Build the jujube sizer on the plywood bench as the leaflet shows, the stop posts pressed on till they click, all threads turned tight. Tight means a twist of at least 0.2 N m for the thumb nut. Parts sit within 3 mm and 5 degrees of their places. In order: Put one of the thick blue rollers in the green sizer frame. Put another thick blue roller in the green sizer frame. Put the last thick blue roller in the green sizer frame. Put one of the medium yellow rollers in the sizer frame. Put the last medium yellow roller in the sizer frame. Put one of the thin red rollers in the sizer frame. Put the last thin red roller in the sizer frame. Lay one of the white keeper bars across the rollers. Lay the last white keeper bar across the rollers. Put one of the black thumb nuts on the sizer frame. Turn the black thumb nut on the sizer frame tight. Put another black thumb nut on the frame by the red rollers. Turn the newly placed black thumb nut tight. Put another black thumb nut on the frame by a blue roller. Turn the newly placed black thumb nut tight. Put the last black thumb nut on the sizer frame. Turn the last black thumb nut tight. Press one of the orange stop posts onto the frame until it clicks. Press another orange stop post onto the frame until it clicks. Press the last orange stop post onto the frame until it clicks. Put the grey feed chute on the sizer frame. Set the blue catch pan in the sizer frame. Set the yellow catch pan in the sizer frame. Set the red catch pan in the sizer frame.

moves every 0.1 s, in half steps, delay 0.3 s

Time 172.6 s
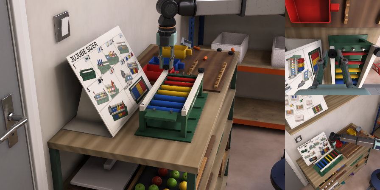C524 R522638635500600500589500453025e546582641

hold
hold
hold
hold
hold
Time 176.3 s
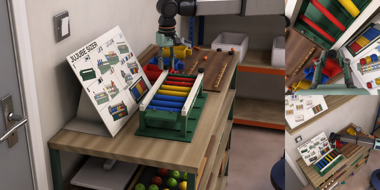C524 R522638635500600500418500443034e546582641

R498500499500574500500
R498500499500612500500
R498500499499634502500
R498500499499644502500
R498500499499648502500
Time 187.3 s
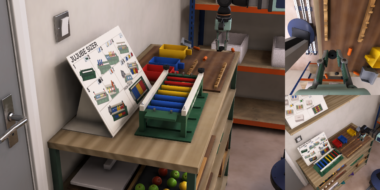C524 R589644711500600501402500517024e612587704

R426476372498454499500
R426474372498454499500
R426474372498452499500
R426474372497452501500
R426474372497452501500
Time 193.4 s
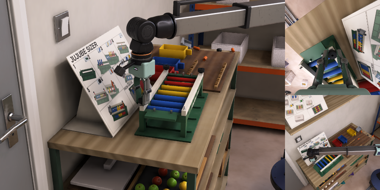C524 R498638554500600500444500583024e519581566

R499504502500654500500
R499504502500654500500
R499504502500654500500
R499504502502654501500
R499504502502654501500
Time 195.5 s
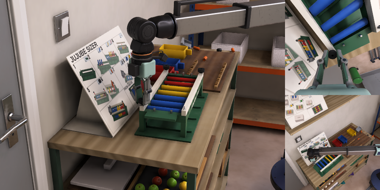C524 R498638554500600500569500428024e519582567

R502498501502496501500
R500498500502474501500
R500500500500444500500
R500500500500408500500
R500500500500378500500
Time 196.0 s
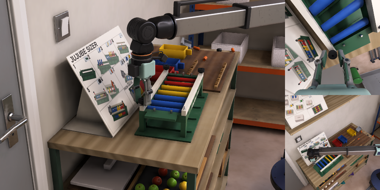C524 R498638554500600500571500430034e519582567

R500500500500360500500
R500500500500352500500
R500500500500348500500
R500500500500346500500
R500500500500346500500
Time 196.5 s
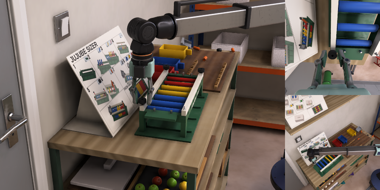C524 R498638554500600500600500499034e520582567

R500498500501346498500
R500498500501346498500
R500498500501346498500
R500500500500346500500
R498500499500348500500
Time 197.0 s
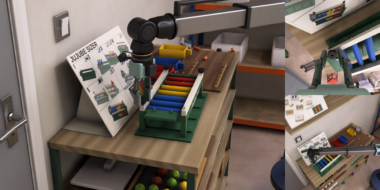C524 R498638554500600500552500585034e519582567

R498500499500348500500
R500500500500346500500
R500500500500346500500
R500500500500346500500
R500500500500346500500
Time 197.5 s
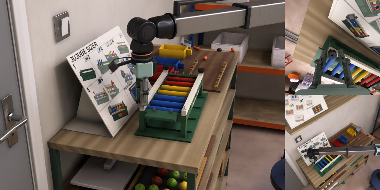C524 R498638554500600500453500588034e519582567

R500500500500346500500
R500500500500346500500
R500500500500346500500
R500500500500346500500
R500500500500348500500
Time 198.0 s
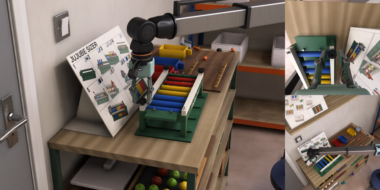C524 R498638554500600500400500505034e519582567

R500498500500348500500
R500498500500346500500
R500498500500346500500
R500500500500350500466
R500500500500366500500
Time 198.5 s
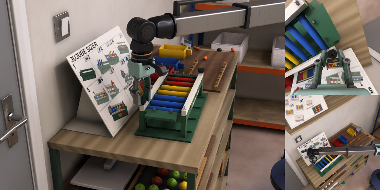C524 R498638554500600500445500417034e519581567

R500500500500394500500
R500500500500452500500
R500500500500516500500
R500500500500576500500
R500500500500616500500
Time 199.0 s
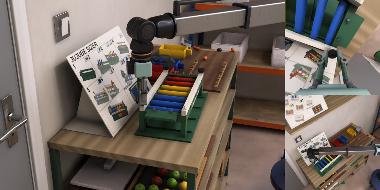C524 R498638554500600500523500403024e519581567

R500500500500640500500
R500500500500648500500
R500500500502652501500
R500500500502654501500
R498500499500654500500
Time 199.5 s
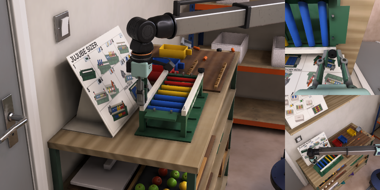C524 R498638554500600500456500410024e519581567

R498500499500654500500
R498500499500654500500
R498500499500654500500
R498500499500654500500
R498500499500654500500
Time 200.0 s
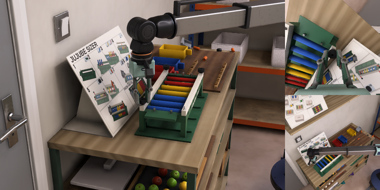C524 R498638554500600500400500492024e519581567

R498500499500654500500
R498500499500654500500
R498500499500654500500
R498500499500654500500
R498500499500654500500
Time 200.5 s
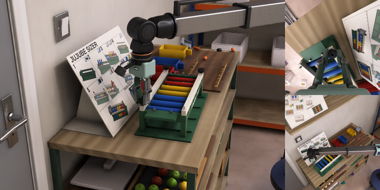C524 R498638554500600500443500582024e519581567

R498500499500654500500
R497500501500654500500
R497500501499654502500
R497500501499654502500
R497500501499654502500
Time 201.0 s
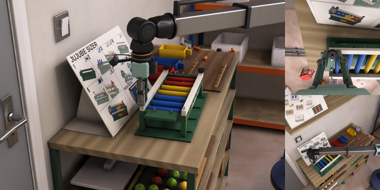C524 R498638554500600500541500591024e519581567

R497500501500654500500
R497500501500654500500
R497500501502654501500
R497500501501650503500
R499500502501634503500
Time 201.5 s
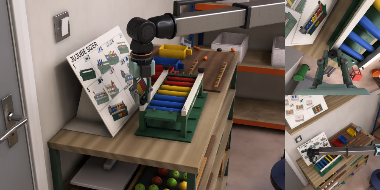C524 R498638554500600500599500511024e519581567

R499500502502610501510
R499500502500574500500
hold
hold
hold
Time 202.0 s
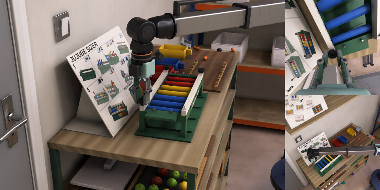C524 R498638554500600500574500433034e519581567

hold
hold
R500500500502474501500
R500500500500444500500
R500500500500406500500
R500500500500378500500
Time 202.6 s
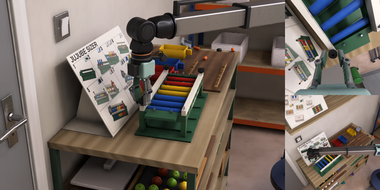C524 R498638554500600500570500429034e519581567

R500500500500358500500
R500500500500350500500
R501500498500348500500
R500500500500346500500
R500500500500346500500
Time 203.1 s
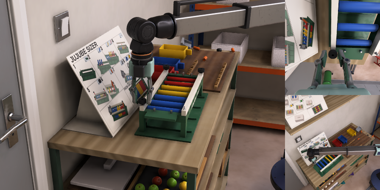C524 R498638554500600500600500499034e519581567

R500500500500346500500
R500500500500346500500
R500500500500346500500
R500500500500346500500
R500500500500348500500
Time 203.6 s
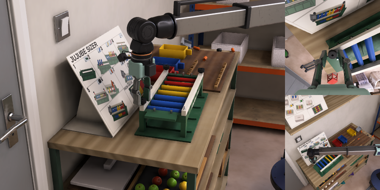C524 R498638554500600500552500585034e519581567

R500500500502348501500
R500500500502346501500
R500500500502346501500
R500500500501346498500
R500500500501346498500
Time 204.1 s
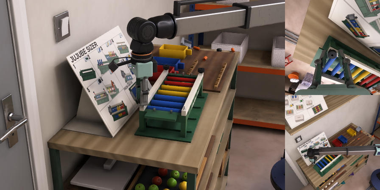C524 R498638554499600500453500589034e519581567

R500500500501346498500
R500500500500346500500
R500500500500346500500
R500500500500346500500
R500500500500348500500
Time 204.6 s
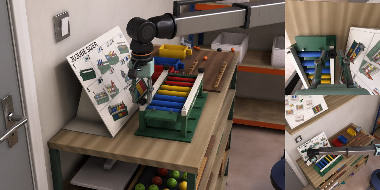C524 R498638554500600500400500505034e519581567

R500500500500348500500
R500500500500346500500
R500500500500346500500
R500500500500350500466
R500500500500366500500
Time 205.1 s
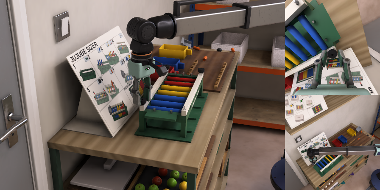C524 R498638554500600500445500417034e519581567

R500500500500394500500
R500500500500452500500
R500500500500516500500
R500500500500576500500
R500500500500616500500
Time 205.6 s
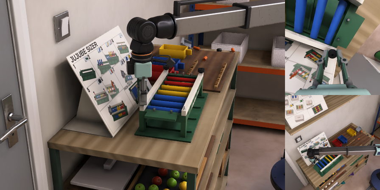C524 R498638554500600500523500403024e519581567

R500500500500640500500
R500500500500648500500
R500500500500652500500
R500500500500654500500
R500502500500654500500
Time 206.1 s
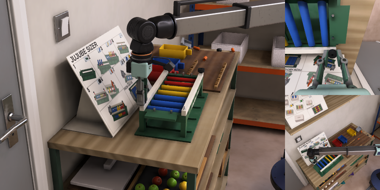C524 R498638554500600500447500415024e519581567

R500502500500654500500
R498500499500654500500
R498500499500654500500
R498500499500654500500
R498500499500654500500
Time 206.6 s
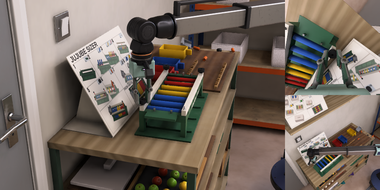C524 R498638554500600500400500492024e519582567

R498502499500654500500
R498502499499654502500
R498502499499654502500
R498500499499654502500
R498500499500654500500
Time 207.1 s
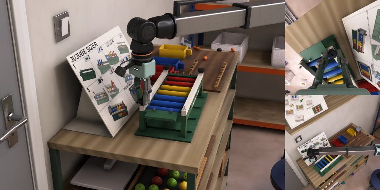C524 R498638554500600500443500582024e519582567

R498500499500654500500
R497502501502654501500
R497502501502654501500
R497502501502654501500
R497500501502654501500
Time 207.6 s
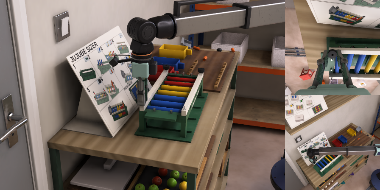C524 R498638554500600500541500591024e519582567

R497500501502654501500
R497502501502654501500
R497502501502654501500
R497502501502650501500
R499502502500634500500
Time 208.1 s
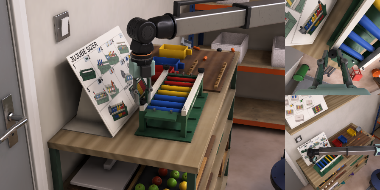C524 R498638554500600500599500511024e519582567

R499500502500610500510
R499500502500574500500
hold
hold
hold
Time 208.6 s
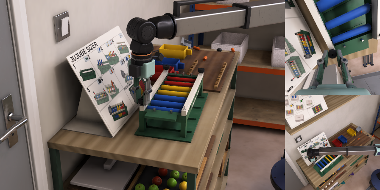C524 R498638554500600500574500433025e519582567

hold
hold
R500500500502474501500
R500500500500444500500
R500500500500404500500
R500500500500378500500
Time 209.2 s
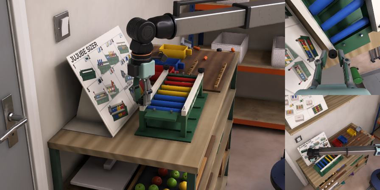C524 R498638554500600500570500429034e519582567

R500500500500360500500
R500500500500352500500
R500500500500348500500
R500500500500346500500
R500500500500346500500
